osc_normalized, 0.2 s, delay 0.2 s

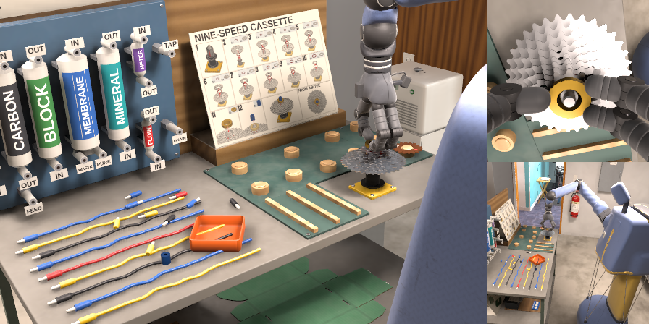R 582 -500 935, 0 1 -100, -87 50 1, 29, tips 0 -27 158, 15 24 160, -15 26 160. Camera -172 675 1521, 65 -64 -41, -72 -69 -5

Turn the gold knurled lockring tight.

[0.000, 0.000, 0.000, 0.001, -0.003, -0.583, 0.82, 0.000, 0.000, 0.000, 0.000, 0.000, 0.000, 0.000, 0.000, 0.000]
